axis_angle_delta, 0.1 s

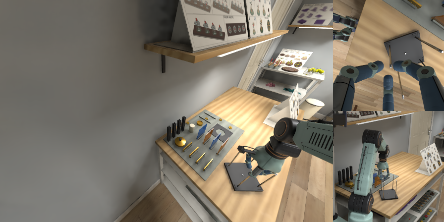R 440 183 216, 0 0 -100, 100 -2 0, 20, tips 0 -18 147, 16 9 146, -16 9 146. Base. Head 49 40. Camera 26 274 715, 51 58 -64, 75 -66 0

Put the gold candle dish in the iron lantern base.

position: 0.0 0.0 0.0; gripper: 2.0; thumb: 0.0 0.0 0.0; index: 0.1 0.1 0.0; middle: 0.0 0.0 0.0
base: 0.0 3.4 -0.1
head: -0.1 0.0
